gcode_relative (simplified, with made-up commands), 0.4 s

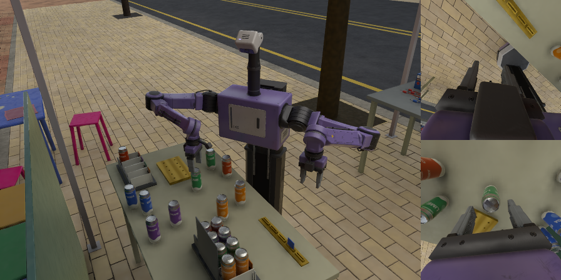R 369 -159 153, 0 0 -100, 99 17 0, 72. L 350 391 227, 0 0 -100, -6 -100 0, 53. Base. Camera 1459 656 1057, -73 -48 -49, -52 85 -6

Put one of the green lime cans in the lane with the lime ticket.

T1 G91 G1 X0.4 Y0.0 Z-39.8 A0.0 B0.0 C-0.5 S72.2
